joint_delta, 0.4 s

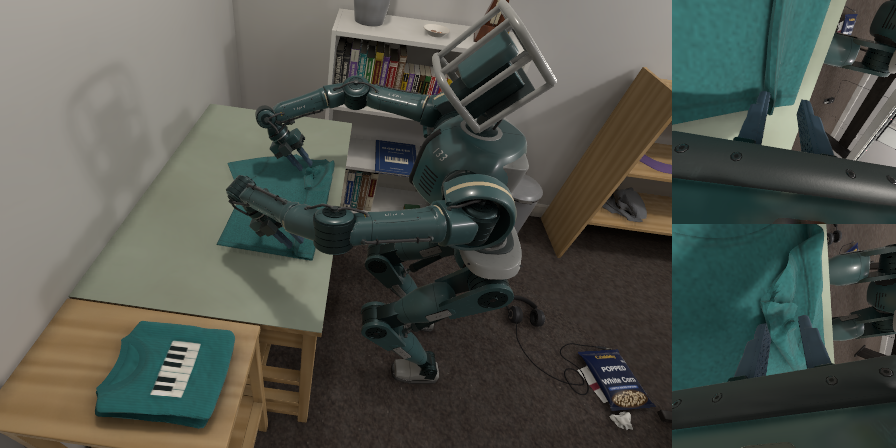R joints 92 16 -115 44 -54 110 -65, 495 -194 50, -63 0 -78, -78 -1 63, 32. L joints 90 20 -106 57 122 -109 -52, 460 161 46, -65 1 -76, -76 -1 65, 32. Torso joints 227. Base. Camera 333 852 826, 2 -71 -71, -99 -12 9

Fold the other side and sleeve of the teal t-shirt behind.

R569539487585492429530500 L550537514569462546526500 B500500500
